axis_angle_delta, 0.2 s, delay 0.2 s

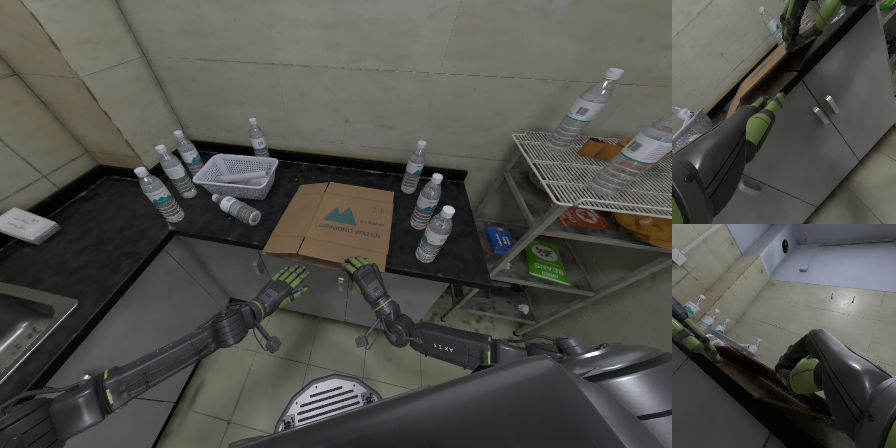R 432 -128 841, 86 33 -39, 37 13 92, 0, tips 14 45 122, 21 51 124, 5 51 123, -12 49 121, -27 51 109. L 407 53 750, 21 -22 -95, -68 67 -30, 29, tips 56 -104 75, 27 -143 97, 4 -153 102, -18 -145 98, -40 -123 86. Base. Head -13 49. Camera 98 -19 1432, 64 -15 -75, -23 -97 0

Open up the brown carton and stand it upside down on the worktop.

right position: -0.4 -0.2 -1.2; rotation: 0.09 0.24 -0.97 0.1; thumb: 0.8 3.6 -2.4; index: -0.1 -2.0 -1.1; middle: 0.0 -0.8 -0.5; ring: 0.0 -0.3 -0.1; little: 0.0 0.0 0.0
left position: 0.0 0.0 0.0; gripper: 2.9; thumb: 0.0 0.0 0.0; index: 0.0 0.0 0.0; middle: 0.0 0.0 0.0; ring: 0.0 0.1 0.0; little: 0.0 -0.1 -0.1
base: 0.0 0.0 0.0
